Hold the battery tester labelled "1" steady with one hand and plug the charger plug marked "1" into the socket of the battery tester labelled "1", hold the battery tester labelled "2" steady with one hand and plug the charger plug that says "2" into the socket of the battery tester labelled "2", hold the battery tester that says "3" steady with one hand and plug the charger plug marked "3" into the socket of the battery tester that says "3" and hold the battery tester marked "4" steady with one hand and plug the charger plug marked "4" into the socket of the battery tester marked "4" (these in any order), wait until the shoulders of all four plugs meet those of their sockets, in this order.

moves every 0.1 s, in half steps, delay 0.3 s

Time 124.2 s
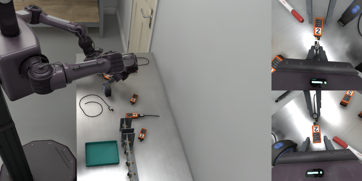C545 R497797561450582528549500587048e498696480 L476798573540588477450500413017e376721603

R500498497500500500460
R498500496500500500460
hold
R499498499500500500463
hold
hold
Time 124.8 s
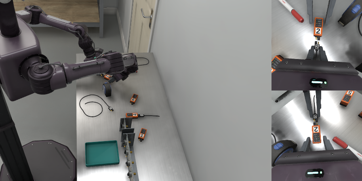C545 R497797561450582528549500587037e498696480 L476798573541588477450500413017e376721602

R498498496
hold
hold
hold
hold
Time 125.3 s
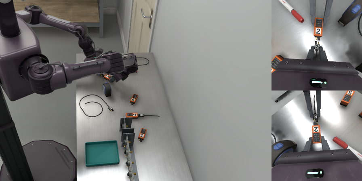C545 R497797561450582528549500587029e497696480 L476798573541588477450500413017e376721602

hold
L499500499501498501500
R496498499 L499500499504498501500
R493498502 L500498497504500501500
R490498502 L500498497
R490498502 L500498497
R490498502 L501498496
R487498502 L504498496
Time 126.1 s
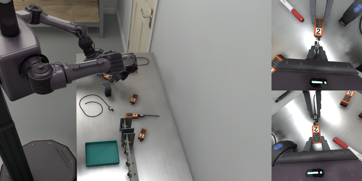C545 R497797561450582528549500587029e497696480 L476798573540589479451501413017e377721602

R486498504 L508498494
hold
hold
hold
hold
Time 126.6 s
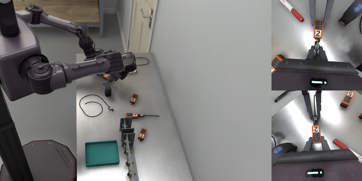C545 R495797562451582528550500587029e497696481 L476798573539590479451501413017e378721602

R483500504 L508498491498496496500
R479500505503498505500 L509498490500492494500
R478500507 L509498487500492494500
R478498507 L511498488498494496500
R476498506 L512498489497506497500
L514496491498516496500
R478498507 L515496489498516496500
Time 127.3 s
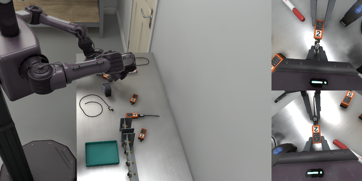C545 R495797562450582528550500587029e497696481 L476798573541589482455502411017e377721602

R478500507
R475498507503496505500 L513496488497498495500
L512496487498492493500
R474498509 L513494485498492493500
R471500509 L516494485
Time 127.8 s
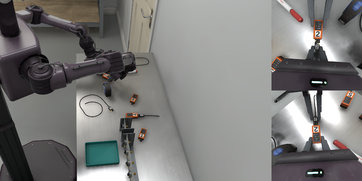C545 R495797562451582528550500587029e497696481 L476798573538590478447502415017e378720602

hold
R471500509 L519494485
hold
hold
hold
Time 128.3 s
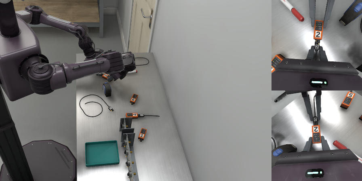C545 R494797563451582528550500587029e497696481 L476798573539590480451502413017e377721602

R479500505 L512496489
R485498502502498504500 L508496491498502496500
R490498499 L505496494
R497498497501500501500 L503496497499500499500
R498498496 L500496497
R501498496500500500500 L499498499
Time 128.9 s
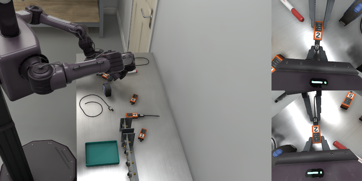C545 R494797563451582528550500587029e497696481 L476798573539590480451502413017e377721602

hold
R501500496
R498500496 L500498497
R497500497
R497498497 L501496496501500499500
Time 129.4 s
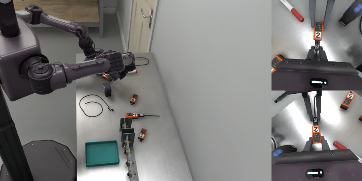C545 R494797563450582529550500587029e497696481 L476798573540589479451501413017e377721602

hold
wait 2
R493500499500498503500 L504498496
R487500502 L507498493500500497500
R483498504 L509496492500496494500
R479498505502498504500 L512496489498492493500
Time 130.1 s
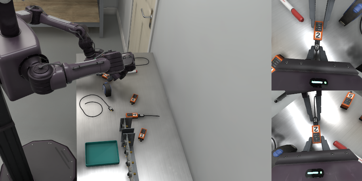C545 R494797563451582529550500587029e497696481 L476798573539590479451501413017e377721602

L513496488497492495500
R478500507 L513496488498496496500
L515496489500506494500
R475498507 L516496491498514493500
L516496491497514495500
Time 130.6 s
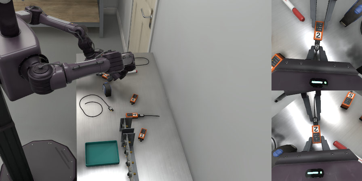C545 R494797563451582528549500587029e497696481 L476798572541589481454502411017e377721602

R475500507503496505500 L516496488498510496500
R475500507 L515496486500500494500
L516496485498494493500
R471500509 L517496483497494492500
R467500510503496508500 L519496482
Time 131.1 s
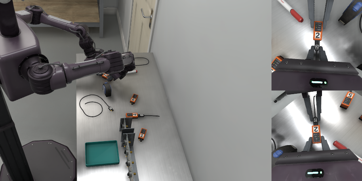C545 R494797563451582529550500586029e497696481 L476798573538590478448501415017e378721602

R464500511 L522494482
hold
hold
hold
R472498507503496505500 L515496486
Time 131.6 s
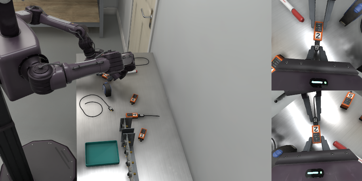C545 R494797563451582528550500587029e497696481 L477798573540590480451502413017e377721602

R482498503502496504500 L508496491497500495500
R489500501502498504500 L504496493499500499500
R494500498 L501496496
R497498497501500501500 L500496497
R498498496 L499496499
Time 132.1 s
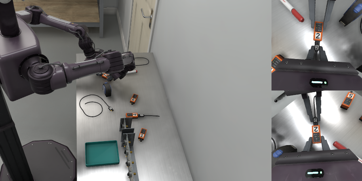C545 R494797563451582528549500587029e497696481 L476798573540589480451502413017e377721602

hold
L499498499500502500500
R497500497
L501498499
R496500499 L501498499500500497500
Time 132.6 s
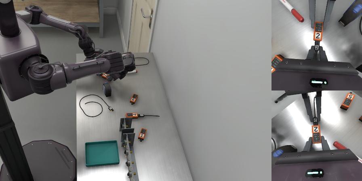C545 R494797563450582529550500587029e497696481 L476798572540589479451501413017e377721602

hold
hold
L501496496
hold
R497498497 L500496497
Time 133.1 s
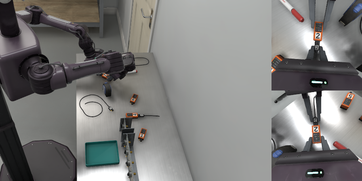C545 R494797563450582529550500587029e497696481 L476798573540589479451501413017e377721602

R497498497500500500514 L497496497500500500517
R497498497500500500513
L499498499
hold
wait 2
R500496497 L496496499
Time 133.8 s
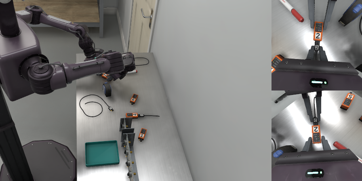C545 R493797563450582529550500587040e497696481 L476798572540589479451501413017e377721602

R508484494 L490484502
R518470486 L485468505
R526454480 L476450508
R530448478500502500506 L474442511
R523458483494508500500 L481456507499496501500
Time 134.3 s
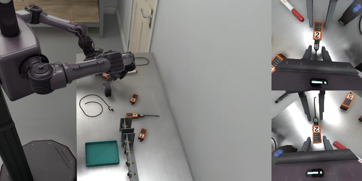C545 R494795563450582529550500587042e497695480 L475797573540589479451501413034e376720603

R513476488489514503500 L489476501495490503500
R512484487482522505500 L494482498493484505500
R515484484478526507500 L494478495492482506500
R514482481478528507500 L497476489492482506500e511488502
R514484478476530506500 L498478485492480506500
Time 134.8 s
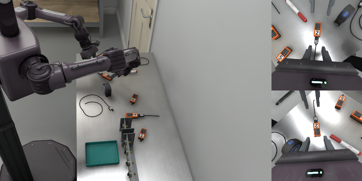C545 R501785559451582528555504584048e499688476 L470785575540589479454500411034e371716605

R514484475476530506500 L499482480491480508500
R514486475478530504500 L500482479491480508500
R514488475478530504500 L503484479493482507500
R515490474478530504500 L504488477493482507500
R515490474478530504500 L504490477492480506500
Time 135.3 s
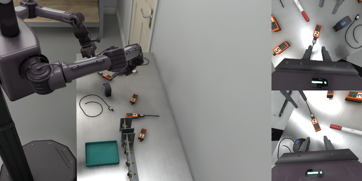C545 R505781554453585523574524562048e500686474 L470780573538590479472490405034e372714606

R514490472479530503500 L504490477492480506500
R514490472479530503500 L503490476492480506500
R512492471479530503500 L504490474492480506500
R511492472479530503500 L506492476493482507500
R513492474479530503500 L507494477493482507500
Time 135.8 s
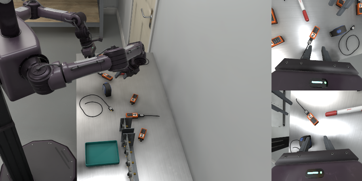C545 R510778547456588519587537532048e500684472 L471777567536591479491481402034e376714605

R514494472479530503500 L506494476492480506500
R512494471477532501500 L504494477492480506500e524494494
R511494472479532500500 L506494476493480507500e524484497
R511494472480530501500 L506494476495480506500e527488494
R512494471480530501500 L506494476493480505500e522496493
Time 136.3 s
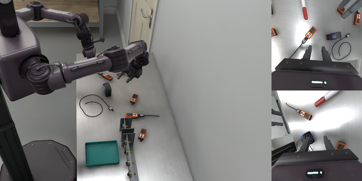C545 R514777540458590513590543497048e501683470 L473775561534592479511474404034e382715603

R512496471480532498500 L507494477492480506500e525492493
R512496471480532498500 L507496477492482506500e527484494
R512496471480532498500 L506496476493482507500e525490493
R511494472480532498500 L506496476493480507500e526500489
R511494472480532498500 L507496477493480507500e523502489
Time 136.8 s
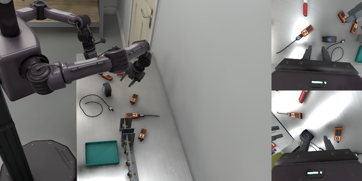C545 R518775533461592508584539462048e501683468 L475774554533592479531468410034e387712602

R510496471480532498500 L506498476493480505500e521492492
R508498473483530498500 L506498478493482505500e522482493
R505498483490518499500 L502498486496488504500
R499498492496506499500
R496498499
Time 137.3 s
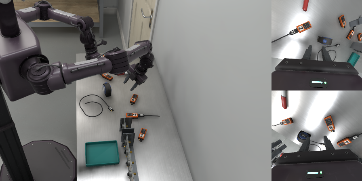C545 R522774525463593503567528432048e502683467 L478773548531593478549465420034e393710600

hold
hold
hold
hold
L497500500
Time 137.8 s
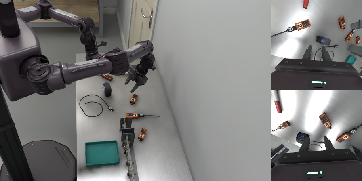C545 R523774523464593501561524425048e502683466 L478773546530593478554465423034e395709599

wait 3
R501498487493514499500 L501498490497492503500
R508498475486528498500 L504498480495482506500
R511498470483532495500e498498506 L507498474495480506500
R511498470483534495500e498494506 L506498476495480506500e523492489
R510496471483534495500 L506498476493480507500e521482492
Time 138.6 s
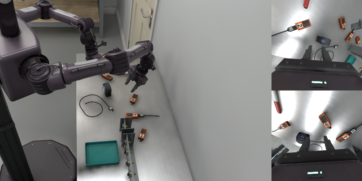C545 R523774522465593500558522422048e502683466 L479773546530593478556465425034e396709599

R510498471483532495500 L506498478493480507500e525486487
R510500471483532495500e498500509 L506500478495480506500
R510500471481534494500e498496506 L507500477495480506500
R508496473483534493500 L507500477495480506500
R510498471484532494500 L506500478493480505500e520494486
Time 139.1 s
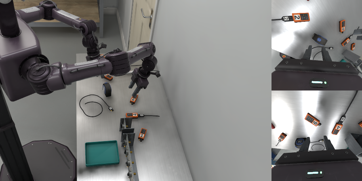C545 R528774514468594495528505404048e503681464 L481773539527594479573465441034e403707595

R510498471484532494500e498498509 L506500478493480505500e518486489
R510500471483534493500e498496509 L506500478493480507500e520492486
R508500473484534491500 L506502476493480507500e520502483
R508500473485534492500 L507502477495480506500
R508500473485532492500 L506502478495480506500
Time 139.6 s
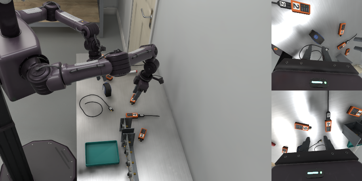C545 R531774506471595490496488401048e503680462 L484774532526594478585467459034e408706592

R508500473484532491500 L506502478495480506500
R508500470484534491500e499498507 L506502478495480506500e522494482
R508500470487534491500e498496506 L506502478495480506500e520486480
R508500473485532490500e499502504 L506502478496478507500e520490480
R508502473485532490500 L506502478495480506500e520498480
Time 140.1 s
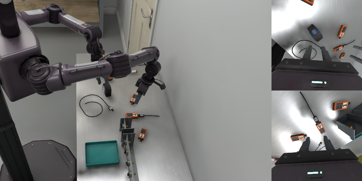C545 R534775499474595485466477409048e503681460 L486775527524595478592471476034e412707588

R508502473485534490500 L506504478495480506500e519504479
R508502473487534488500 L507506480495480506500e517510478
R508502473487532488500 L506504478495480506500
R507504471487534488500 L504504480496480507500
R507504471487534488500 L506506478496480507500
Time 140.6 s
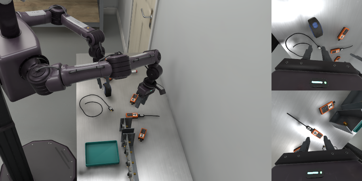C545 R538776491477595480434469431048e504680457 L489776520522595478597477498034e418706582

R507506471488532489500 L506508478495478506500
R508506473488532487500 L506508478495478506500
R505506473488534487500 L506506481495480506500
R505506473488534487500 L506508481495480506500
R505508473488532487500 L506510481498480506500
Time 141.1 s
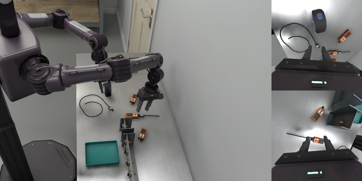C545 R541777484480595475415470456048e504682455 L491778515520595478597483517034e421708577

R504510474489532485500 L504510480498480506500
R504510474489532485500 L503512481496480507500
R504512474489532485500 L505514483495480506500
R503514476489534485500 L505514486495478506500
R500516479491534484500e500508503 L503516487496478507500
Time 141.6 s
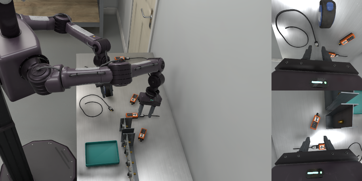C545 R544781476484594470402481492048e505685451 L494781509518596478592491538034e425711570

R499518480491532484500e500508506 L504516490498480506500
R498514485491526486500e501516501 L501514490497484503500
R497512489494520489500e502518504 L500512494497488503500
R497506495e501510508 L499508499
L497500500500498500500
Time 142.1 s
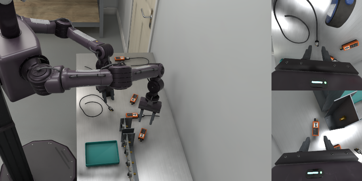C545 R545785470487593466403494522048e505687450 L496786505516596478584498554034e427714565

R497498500500500500500 L497498500500498500500
hold
hold
hold
hold
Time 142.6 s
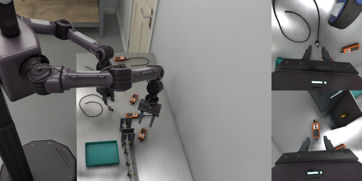C545 R546787469488593464405499531048e506688449 L496788504516596478581500559034e427715564

R494496500
hold
R496496502
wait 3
R495516490 L500518497
R495534485500500497500 L502536494
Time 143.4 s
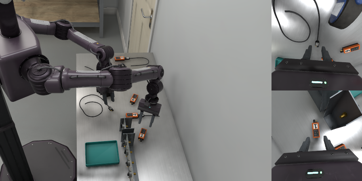C545 R545787469488593464405499530048e506688449 L496788504516596478581500559034e427715564

R493538483 L504540493
R494532486 L505534491
R494524489 L501526493
R494518492 L500518497
L499508499
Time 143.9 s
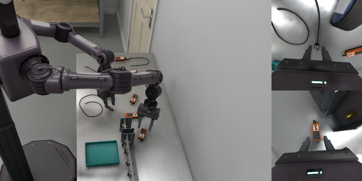C545 R545794466489593464405500530048e506691448 L498795503516596478581500559034e427717562

R496500499
hold
R496498499500500500460 L497498500500500500466
R496498499500500500460
R496498499500500500460
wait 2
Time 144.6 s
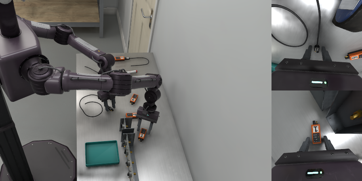C545 R545797465489593464405500530048e506693447 L498799502516596478581500559034e427719559

R497496500500500500465
hold
hold
hold
R496486499 L496490502
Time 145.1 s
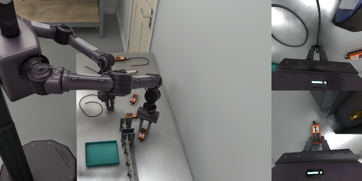C545 R545797465489593464405500530029e506693447 L498799502516596478581500559017e427719559

R496472499 L496482502
R497458500 L497484500
R496452502 L496492499
R496464504503492503500 L493490502
R496482507505482507500 L489486509
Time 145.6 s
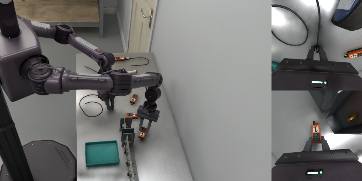C545 R545794465489593464405500530029e506692446 L498797502516596478581500559017e427718560

R496490510506476511500e500494516 L487492518
R497490516508470512500e500494516 L480500525
R497490519511466512500e499492510 L476504527
R495490517511466512500 L477506525
R494488516511466512500 L481504521
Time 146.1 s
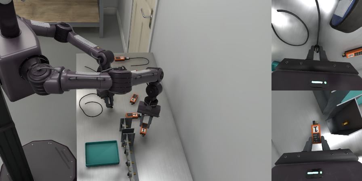C545 R545787467488594467402493516029e506687445 L497795505516596478581500559017e426718562

R494488516511466512500 L484502515
R495490514511468512500 L489500509
R495490514510468509500
R492488515510466509500
R490488515510466509500
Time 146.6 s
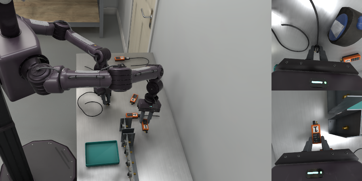C545 R544785472487595473404481479029e505684445 L492796510516596478581500559017e422720570

R491490516510466509500
R492490515510466509500
R490490515510466509500
R490488515512466508500
R488488513512466508500e498486506
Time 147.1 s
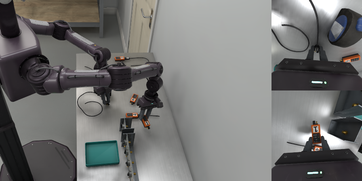C545 R543782476486597478417477450029e505682444 L492796510516596478581500559017e422720570

R487490512510466506500e498488506
R485490514510466506500
R485490514512466508500
R487490512513466506500
R484492509512466505500
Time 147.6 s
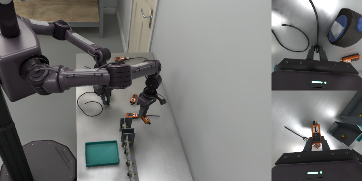C545 R541780480485597483440478423029e504679443 L492796510516596478581500559017e422720570

R481494510512464505500
R482492511512464505500e501506490
R482492508512466505500
R481496507512466505500
R481494507511466502500
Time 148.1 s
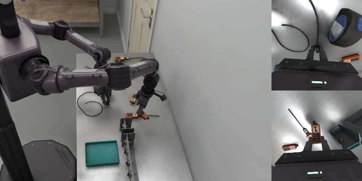C545 R537779483484598489470485406029e504677440 L492796510516596478581500559017e422720570

R481494507511468502500
R486496504507480501500
hold
hold
hold
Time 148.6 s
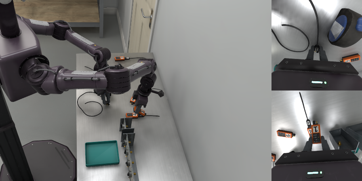C545 R533778485483598495501495400029e503677435 L492796510516596478581500559017e422720570

hold
R489498503504484501500e503512500
R482498505509470502500e501512487
R479498503511466502500
R479496503514464502500
R479498503513464501500e499512483
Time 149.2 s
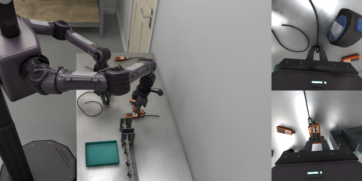C545 R532778486483599496510498401029e503678433 L492796511516596478581500559017e422720570

R479500503513466501500e499514483
R480500501513466501500e498508487
R482500503513466501500
R479500503511466499500
R479500503513464498500e498514485
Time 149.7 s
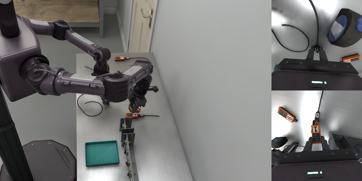C545 R527778486482598502543510410029e502680427 L492796510516596478581500559017e422720570

R480502501513464498500e497516482
R480504498513466498500e498514487
R480502501513466498500e496508486
R480502501513466498500e496516483
R480502501513466498500
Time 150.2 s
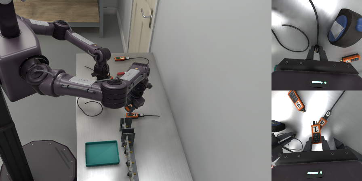C545 R522779487482598508572519434029e501683420 L492796511516596478581500559017e422720570

R480504501513466498500
R480506501514466496500 L497498500
R482506500514466496500
R482504500512466495500e496514486
R482506503514466494500e495518488
